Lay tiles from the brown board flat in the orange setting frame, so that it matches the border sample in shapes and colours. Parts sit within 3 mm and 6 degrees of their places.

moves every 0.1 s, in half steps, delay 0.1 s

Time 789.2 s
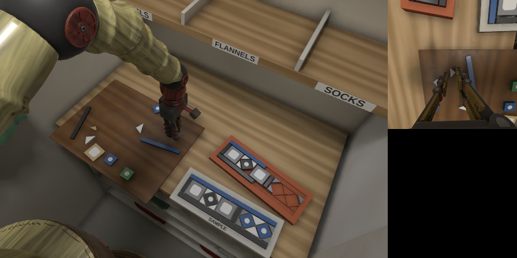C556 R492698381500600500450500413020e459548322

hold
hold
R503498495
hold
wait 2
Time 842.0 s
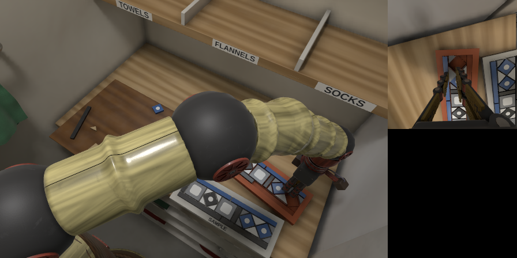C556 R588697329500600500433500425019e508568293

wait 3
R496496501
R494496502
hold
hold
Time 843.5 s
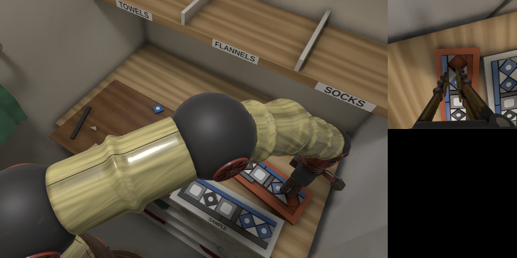C556 R587700329500600500434500425019e508569293

hold
hold
R499494498500500500505
hold
hold
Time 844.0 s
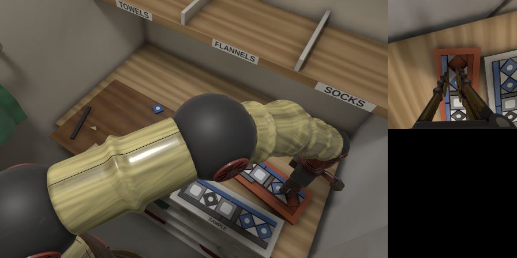C556 R587700329500600500434500425019e508569293

hold
hold
hold
hold
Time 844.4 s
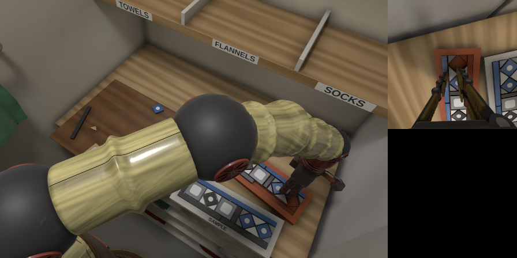C556 R587700329500600500434500425024e508569293

hold
R496490498
R493480501
R479472512
R460470527
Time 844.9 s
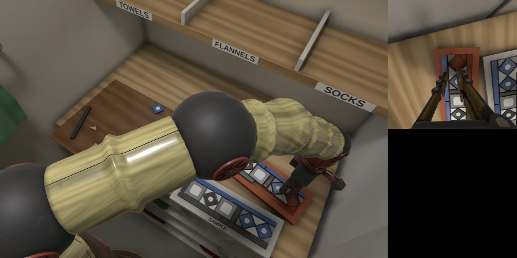C556 R586697330500600500434500425024e507566293

R430480547
R407488563
R392496573
R390494577
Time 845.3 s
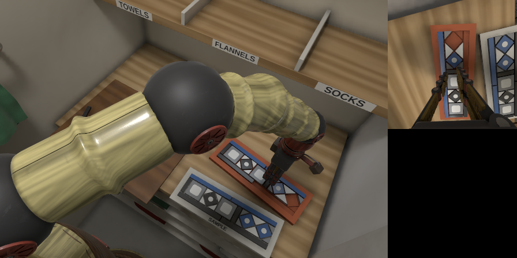C556 R568694343501600500434500425024e497559300

R387496577
R389496576
R387496577501498502500
R387496577
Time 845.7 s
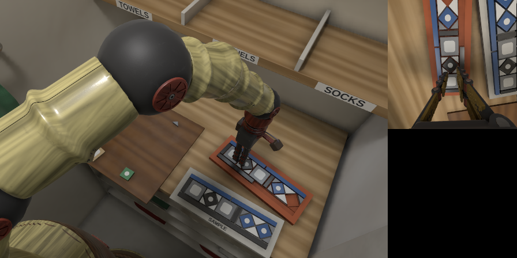C556 R545694360501600500434501424024e485553309

R387496577
R388496578
R388496578
R389498576
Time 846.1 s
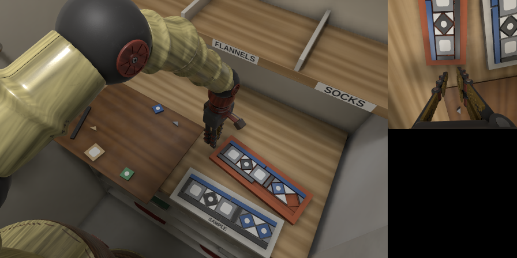C556 R521694377501600500435501424024e473551318

R392500573
R398502571
R411506562501498502500
R430508550
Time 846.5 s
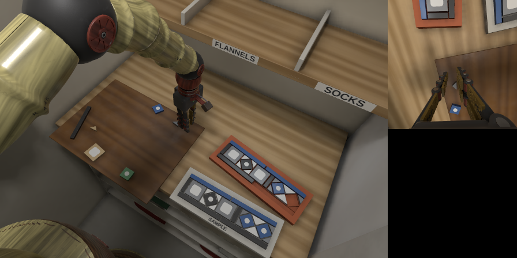C556 R499695392501600500435501424024e461552326

R457508530
R480508514
R494504502
R499502498
